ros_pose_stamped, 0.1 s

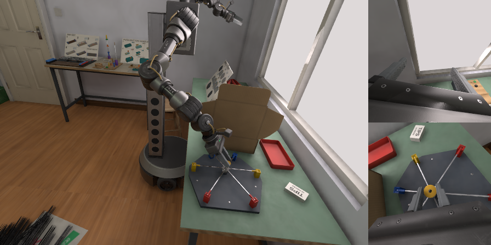R 288 -744 845, 61 -21 -76, -32 -95 0, 31. L 507 349 1338, 93 -17 -34, -25 -95 -21, 110. Base. Camera 67 -1347 1395, 3 85 -52, 100 1 7
right_pose: {position: {x: 0.2878, y: -0.7444, z: 0.8453}, orientation: {x: 0.927, y: -0.149, z: 0.340, w: 0.057}}
right_gripper: {position: 0.0307}
left_pose: {position: {x: 0.5071, y: 0.3491, z: 1.3382}, orientation: {x: -0.801, y: 0.163, z: -0.576, w: 0.011}}
left_gripper: {position: 0.1100}
base: {forward: 0.0000, left: 0.0000, turn_left: 0.000}

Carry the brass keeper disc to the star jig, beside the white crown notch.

right_pose: {position: {x: 0.2880, y: -0.7445, z: 0.8390}, orientation: {x: 0.927, y: -0.149, z: 0.341, w: 0.056}}
right_gripper: {position: 0.0004}
left_pose: {position: {x: 0.5073, y: 0.3492, z: 1.3382}, orientation: {x: -0.801, y: 0.163, z: -0.576, w: 0.012}}
